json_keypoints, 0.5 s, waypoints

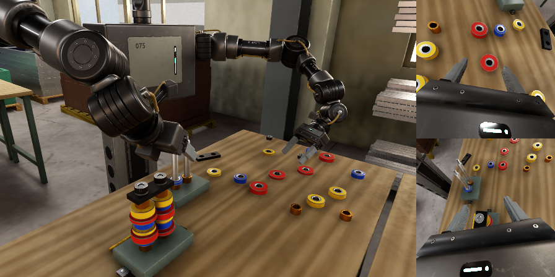R 549 -240 258, -31 68 -67, 91 41 0, 78. L 541 286 85, -23 -70 -67, -95 31 0, 78. Base. Camera 1010 -574 518, -67 64 -37, 68 73 2
{"right": {"points": [585.5, -321.9, 337.6, 504.2, -260.4, 257.5, 593.6, -220.3, 257.6]}, "left": {"points": [569.2, 371.0, 165.9, 494.8, 301.8, 85.5, 587.8, 271.1, 85.4]}, "base": [0.0, 0.0, 0.000]}

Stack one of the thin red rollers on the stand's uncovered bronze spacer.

{"right": {"points": [585.4, -321.7, 337.7, 504.1, -260.2, 257.6, 593.5, -220.0, 257.6]}, "left": {"points": [570.4, 447.6, 132.1, 511.7, 364.9, 51.4, 609.1, 354.0, 51.2]}}
